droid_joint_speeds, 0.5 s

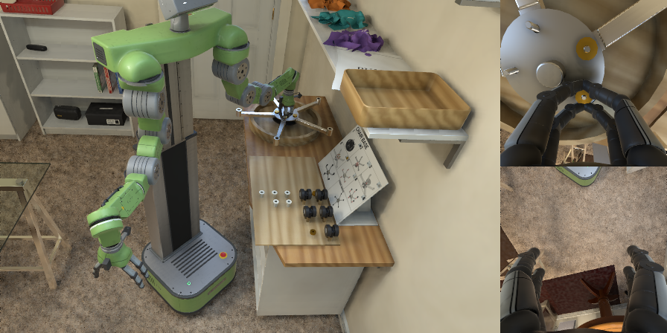R joints 52 -21 79 53 123 144 39, 325 -510 976, 0 0 -100, 86 52 0, 126, tips 18 -74 147, 18 74 147, -18 74 147, -18 -74 147. L joints 98 28 26 37 143 113 -159, 9 736 873, 0 -1 -100, 91 -42 1, 0, tips 19 3 146, 18 -4 146, -18 -2 145, -18 4 146. Torso joints 780. Base. Camera 984 -735 1978, -48 59 -65, 73 68 7

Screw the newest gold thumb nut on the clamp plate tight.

[0.00, 0.00, 0.00, 0.00, 0.00, 0.00, 0.00, 0.00, 0.000, 0.000, 0.000, 0.000, 0.000, 0.000, 0.000, 0.000, 0.000, 0.000, 0.000, 0.000, 0.00, -0.01, 0.00, 0.03, -0.02, 0.03, 0.22, 0.93, 0.000, 0.030, 0.006, 0.000, -0.037, 0.010, 0.000, -0.037, 0.010, 0.000, 0.034, 0.009, 0.000, 0.000, 0.000, 0.000]
